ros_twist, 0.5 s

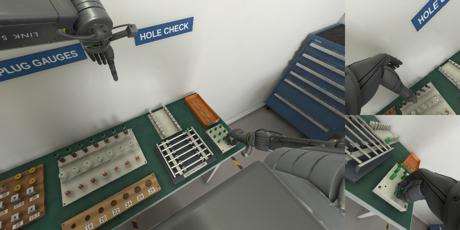R 302 -467 872, 7 0 -100, 100 2 7, 5, tips 11 30 105, 19 48 105, 3 47 106, -8 34 55, -18 33 50. L 562 -65 1278, 0 0 -100, -100 0 0, 81, tips 13 10 103, 18 -89 104, 3 -90 105, -11 -90 102, -24 -88 86. Base. Head -29 52. Camera 119 -39 1556, 54 -30 -79, -48 -88 0

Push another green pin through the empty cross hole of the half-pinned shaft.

right_twist: {linear: {x: 0.008, y: 0.011, z: 0.071}, angular: {x: 0.00, y: 0.00, z: -0.01}}
right_gripper: {position: 0.000}
right_thumb: {thumb_x: 0.000, thumb_y: 0.000, thumb_z: 0.000}
right_index: {index_x: 0.000, index_y: 0.000, index_z: 0.000}
right_middle: {middle_x: 0.000, middle_y: 0.000, middle_z: 0.000}
right_ring: {ring_x: 0.000, ring_y: 0.000, ring_z: 0.000}
right_little: {little_x: 0.000, little_y: 0.000, little_z: 0.000}
left_twist: {linear: {x: 0.000, y: 0.000, z: 0.000}, angular: {x: 0.00, y: 0.00, z: 0.00}}
left_gripper: {position: 0.081}
left_thumb: {thumb_x: 0.000, thumb_y: 0.000, thumb_z: 0.000}
left_index: {index_x: 0.000, index_y: 0.000, index_z: 0.000}
left_middle: {middle_x: 0.000, middle_y: 0.000, middle_z: 0.000}
left_ring: {ring_x: 0.000, ring_y: 0.000, ring_z: 0.000}
left_little: {little_x: 0.000, little_y: 0.000, little_z: 0.000}
cmd_vel: {linear: {x: 0.000, y: 0.000}, angular: {z: 0.000}}
head: {pan: 0.00, tilt: 0.00}
